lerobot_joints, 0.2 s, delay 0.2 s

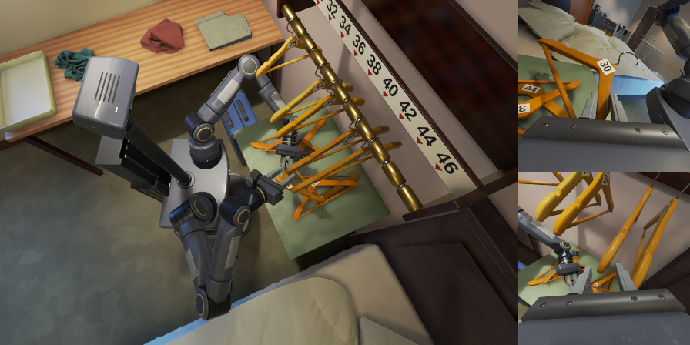R joints 54 52 127 111 103 -63 5, 437 -79 1199, 66 63 -41, 75 -54 37, 44. L joints 36 55 40 98 24 52 82, 458 38 889, -11 -95 -30, -94 0 35, 22. Torso joints 453. Base. Camera 391 -332 1966, -5 32 -95, 100 3 -4
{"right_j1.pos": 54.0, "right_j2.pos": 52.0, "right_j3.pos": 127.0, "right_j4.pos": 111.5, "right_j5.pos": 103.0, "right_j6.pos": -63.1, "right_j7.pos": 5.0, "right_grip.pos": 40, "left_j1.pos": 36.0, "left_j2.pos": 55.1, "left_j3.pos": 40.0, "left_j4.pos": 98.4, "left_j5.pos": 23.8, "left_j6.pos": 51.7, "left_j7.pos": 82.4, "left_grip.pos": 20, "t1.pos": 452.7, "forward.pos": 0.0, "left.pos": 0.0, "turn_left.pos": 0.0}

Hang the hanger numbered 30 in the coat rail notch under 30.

{"right_j1.pos": 58.0, "right_j2.pos": 63.4, "right_j3.pos": 127.7, "right_j4.pos": 126.2, "right_j5.pos": 102.8, "right_j6.pos": -60.6, "right_j7.pos": -8.8, "right_grip.pos": 34, "left_j1.pos": 35.1, "left_j2.pos": 59.5, "left_j3.pos": 40.7, "left_j4.pos": 90.9, "left_j5.pos": 17.8, "left_j6.pos": 72.1, "left_j7.pos": 82.7, "left_grip.pos": 1, "t1.pos": 453.1, "forward.pos": 0.0, "left.pos": -0.2, "turn_left.pos": 0.0}
